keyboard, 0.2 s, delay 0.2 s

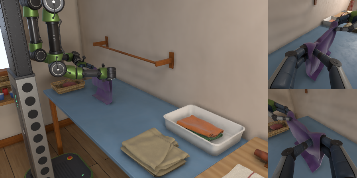R -232 590 1713, 3 39 92, 100 -8 1, 0, tips 0 -6 142, 12 7 144, -12 7 144. L -345 590 1866, 89 38 -25, -30 8 -95, 0, tips 0 9 146, 12 -7 147, -12 -7 147. Base. Camera 811, -1 38 93, 100 3 0

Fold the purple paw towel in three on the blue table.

R> d16 f14 w11 k1 q4 l3 L> d16 f14 w12 i3 e4
